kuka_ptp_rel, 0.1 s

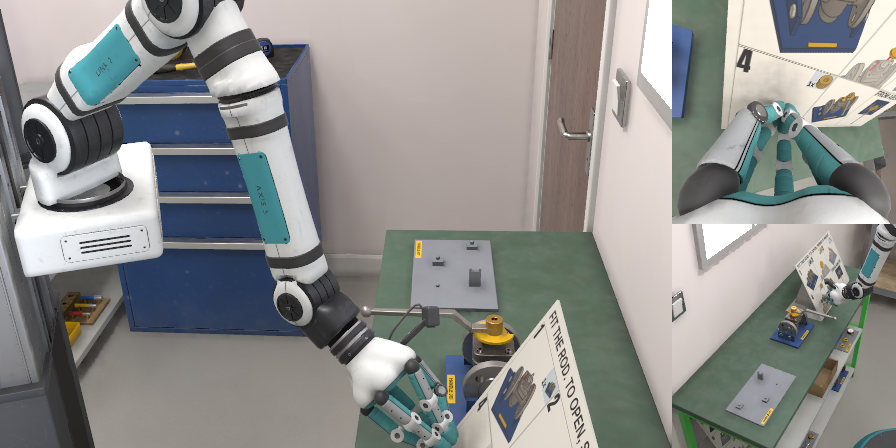R joints 47 46 120 0 -39 107, 480 -455 950, 54 -58 -61, -82 -53 -23, 6, tips 0 -10 148, 6 -1 150, 5 11 152, -6 9 149, -9 -2 151. Torso joints 802. Camera 198 -1186 1640, 19 88 -44, 97 -24 -5

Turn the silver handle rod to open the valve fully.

PTP_REL {A1 -0.35, A2 0.40, A3 -0.92, A4 0.46, A5 0.53, A6 -0.15}
GRIP(0.0)
SET_middle({middle_x -1.1, middle_y -0.1, middle_z -0.2})
